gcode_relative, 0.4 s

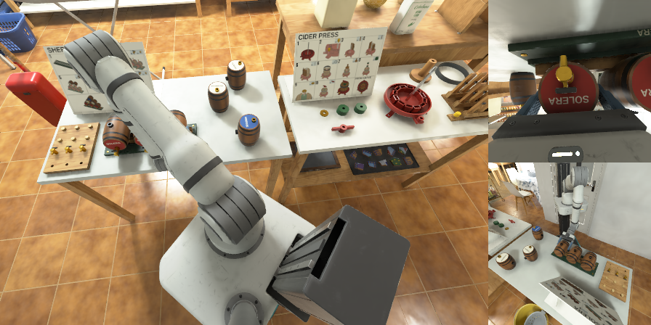R 537 -204 83, 62 -67 -41, 74 67 1, 98. Base. Head -55 61. Camera -39 96 833, 28 -40 -87, -82 -57 0

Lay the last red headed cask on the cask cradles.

G91 G1 X0.0 Y-0.1 Z-1.0 A-0.1 B-0.1 C-0.1 S107.5
